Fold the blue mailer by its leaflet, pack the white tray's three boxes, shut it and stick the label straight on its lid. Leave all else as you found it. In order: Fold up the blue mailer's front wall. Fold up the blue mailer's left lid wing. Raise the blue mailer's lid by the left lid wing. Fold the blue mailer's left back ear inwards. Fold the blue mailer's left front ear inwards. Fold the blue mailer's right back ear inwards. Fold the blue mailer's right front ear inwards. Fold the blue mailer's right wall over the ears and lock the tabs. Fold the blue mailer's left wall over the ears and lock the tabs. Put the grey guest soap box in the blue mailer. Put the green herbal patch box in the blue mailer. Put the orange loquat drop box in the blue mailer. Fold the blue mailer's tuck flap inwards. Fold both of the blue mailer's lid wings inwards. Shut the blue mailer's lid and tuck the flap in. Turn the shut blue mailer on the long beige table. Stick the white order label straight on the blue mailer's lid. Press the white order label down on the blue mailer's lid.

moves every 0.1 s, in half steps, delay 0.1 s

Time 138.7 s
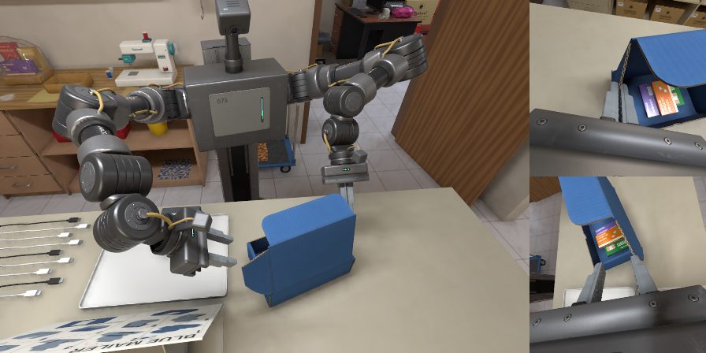C543 R482621321562576519524504403040e406569372 L554634356508571430400509498002e597562435

R495488472445476509500e503466518
hold
hold
hold
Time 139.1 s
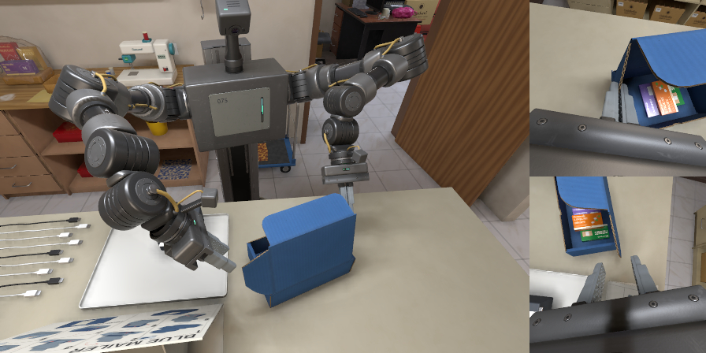C543 R482619317557582502538476411040e407561376 L554634356508571430400509498002e597562435

hold
R518524502501500502494
R536548499
R549566498503500501494
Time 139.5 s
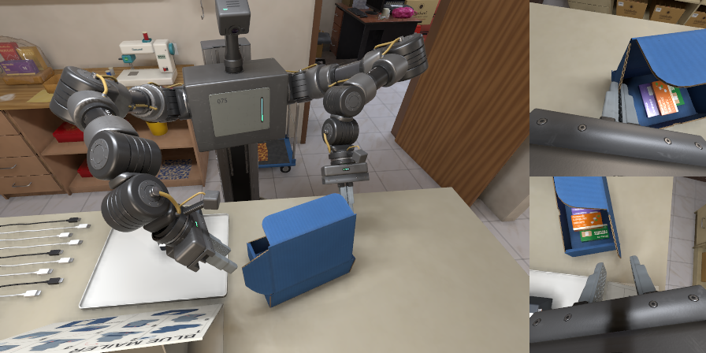C543 R483621317557582502538476410034e407561376 L554634356508571430400509498002e597562435

R545560495503500501494
R529540497503500501494
R513516499500500500494
R501502502500502500494
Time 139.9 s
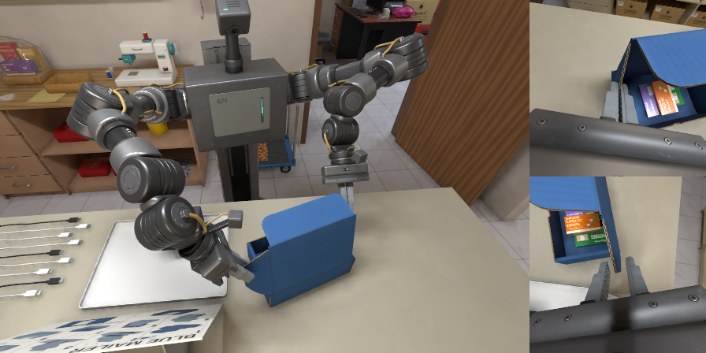C543 R491631316556583504538478410022e414568372 L554634356508571430400509498002e597562435

R498498501500500500494
R500500500500500500494
R502500499500500500494
R500500500500500500496
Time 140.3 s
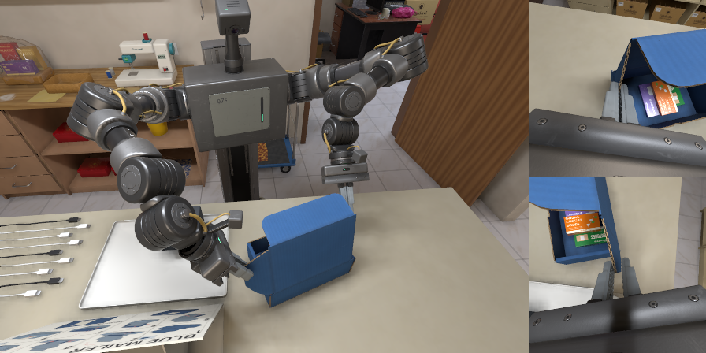C543 R491631316556583503538478410010e414568372 L554634356508571430400509498002e597562435

R500498500500500500497
hold
R501500502499504498497
R497504510502522495500
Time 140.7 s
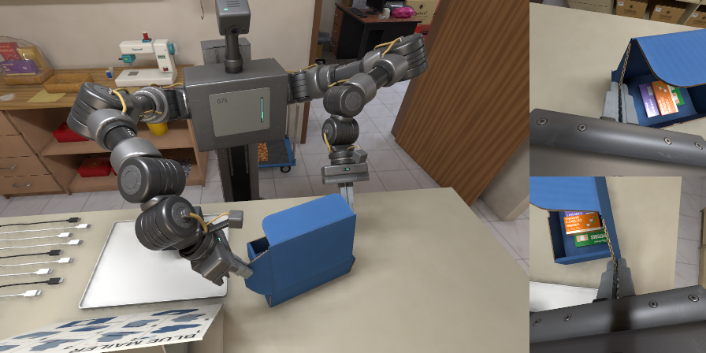C543 R491631316556583503538478410003e414568372 L554634356508571430400509498002e597562435

R495506519505546490500
R495506530507566486500
R497506536509576484500
R502506538508580482504
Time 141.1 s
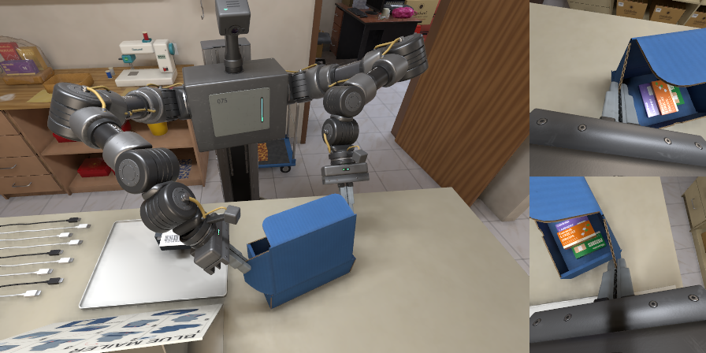C543 R490632320560579486506479402002e403568373 L554634356508571430400509497002e597562435

R508506538508582482500
R514506535508582482500
R520504533508582482500e542476503 L500500500500498500500
R524504529508582482500e577466504 L490502497498478505500
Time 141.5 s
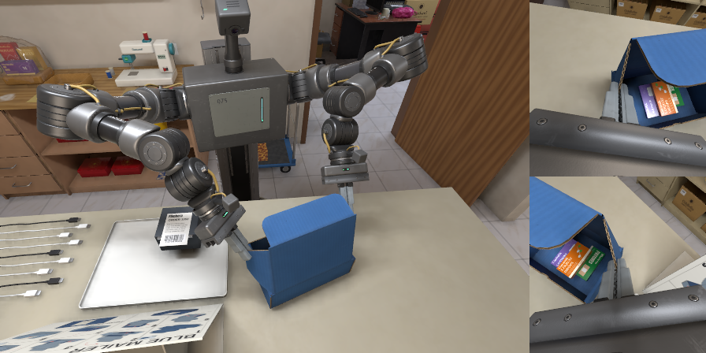C543 R491634327553574458452486414002e396568374 L554634356508571430400509497002e597562435

R528502528508582482500 L481502495495456510500
R530502522508582482500 L474502493494442513500e385462442
R531502518507576484500 L471502492493442514500e371454452
R520506513497550486500 L481508501488462507500e399466469
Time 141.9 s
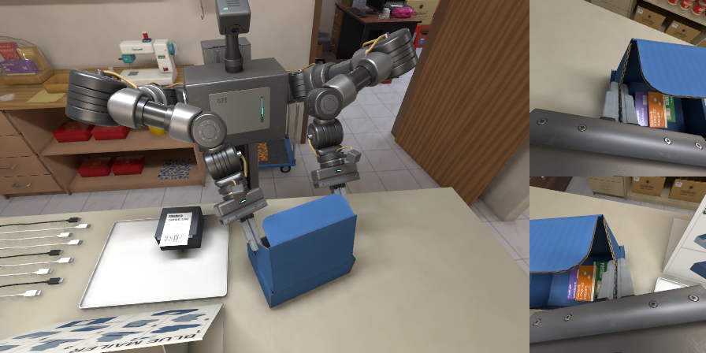C543 R496634332533571438413498451002e413561376 L550634355524570433405502469002e585558427

R506512515487520490500 L489514511482486498500e438486479
R491524521479502491500 L492524523477500490500e443496480
R487532527477500490500 L489532528476500488500e414496472
R487536527479500489500 L488538529477500490500e392496467
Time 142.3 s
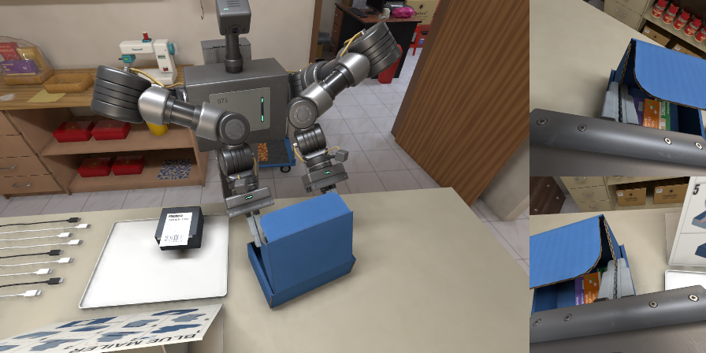C543 R497637336529562427407501464002e426560377 L548637357532559426409498459002e569553422

R490536523482500492500 L491540525483500494500e391502470
R492538518485500495500 L494542522487500494500e384512473
R494538517487502494500 L495542519488500496500e380524474
R496534512490502495500e557518508 L497538514488500496500e391538474
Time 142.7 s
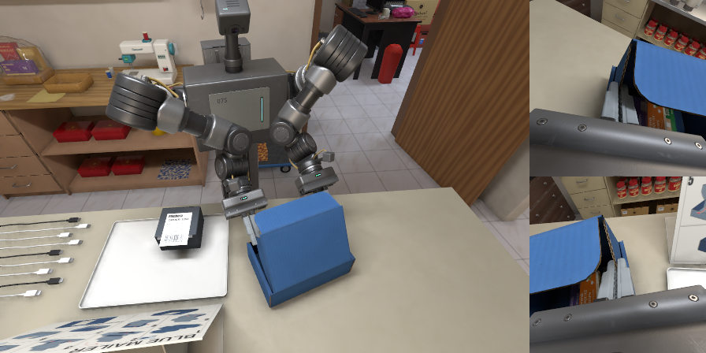C543 R495643340533548419407502463002e433564377 L546643362535546419409498459002e546554416

R497528508490500495500e556510512 L497532510490500497514e411544477
R499518503 L498522505495500498500e451532485
Le486514493
hold
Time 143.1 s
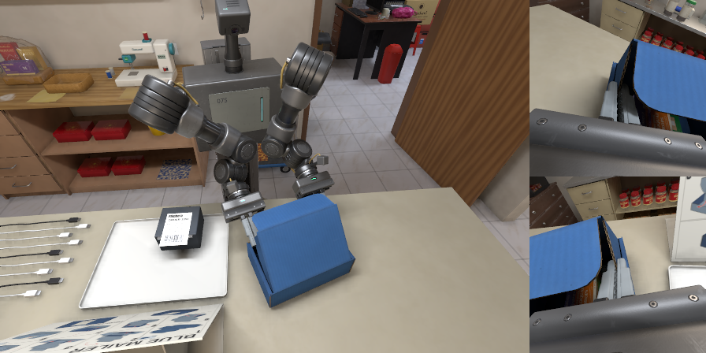C543 R494647342535541416407502463002e444567379 L545647364536539416409498460012e527561411

L500498504503502501500
L491488525505520502500
L487476548509536505500e549452526
L518478557513522516500e605438538
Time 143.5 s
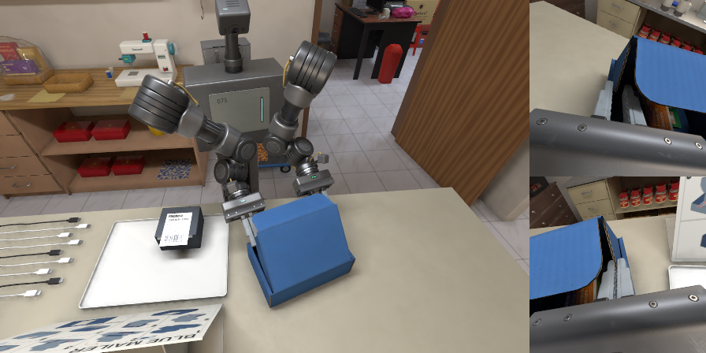C543 R494647342535541416407502463002e444567379 L544646366530542414406498466016e529560412

L557486551515492528540e661436553
L572488536525460546540e709432583
L562482525533444562540e731458606
L539468512539438571540e721494606
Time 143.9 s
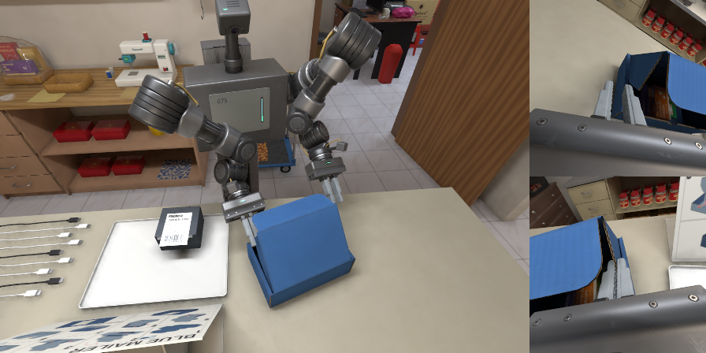C543 R494647342534541416407502463002e444567379 L554643375526557422412482457016e555548421

L527458502539436573540e671516590
R500504500 L512452493541436572540
L497450486541436572540
L475460480541434572540
